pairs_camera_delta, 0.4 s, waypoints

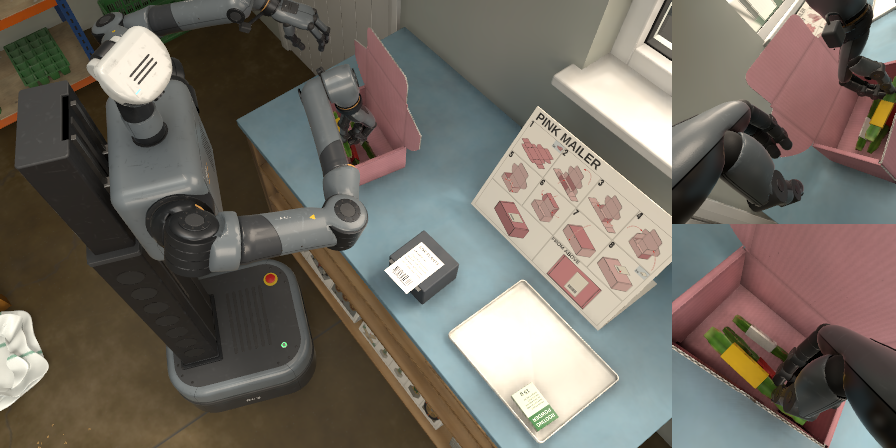R 30 -222 1525, -33 63 70, 85 -13 51, 0, tips 17 39 123, 24 54 124, 6 52 124, -14 43 56. L -64 -463 1522, 31 43 85, -94 -2 35, 38, tips 17 -20 123, 26 -74 125, 6 -74 124, -13 -40 67. Base. Camera 1288, -7 -51 -86

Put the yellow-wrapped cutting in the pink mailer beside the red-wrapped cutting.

R: position x=+6 y=+26 z=+45 rotation rx=+0.8 ry=+0.3 rz=+0.2 thumb thumb_x=+6 thumb_y=+32 thumb_z=-17 index index_x=-2 index_y=-19 index_z=-9 middle middle_x=+0 middle_y=-17 middle_z=-10 ring ring_x=+0 ring_y=-1 ring_z=+0 | L: position x=+1 y=+1 z=-1 rotation rx=-0.1 ry=+0.0 rz=+0.0 grip=-1 thumb thumb_x=+0 thumb_y=+0 thumb_z=+0 index index_x=+0 index_y=-1 index_z=+0 middle middle_x=+0 middle_y=-1 middle_z=+0 ring ring_x=+0 ring_y=+0 ring_z=+0 | base forward=+0 left=+0 turn_left=+0.0
